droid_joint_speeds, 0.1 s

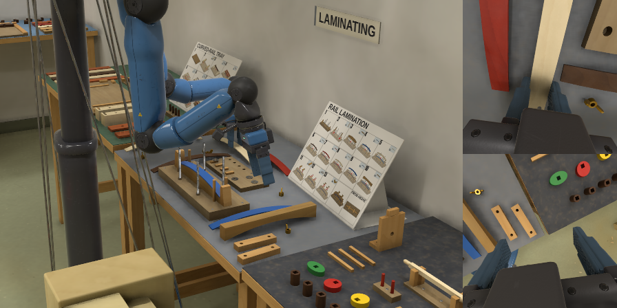R joints 40 -5 133 0 -112 -40, 339 -433 252, 21 -17 -96, -2 -98 17, 94. L joints 22 10 76 0 -87 -99, 468 372 39, 0 0 -100, -97 -23 0, 29. Torso joints 844. Base. Camera -126 -1985 935, 22 91 -36, 97 -24 1

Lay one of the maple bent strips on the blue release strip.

[0.01, 0.00, 0.00, 0.01, 0.00, -0.01, 0.00, -0.20, -0.33, 0.73, 0.00, -0.40, 0.20, 1.00, 0.000, 0.000, 0.000, 0.00]
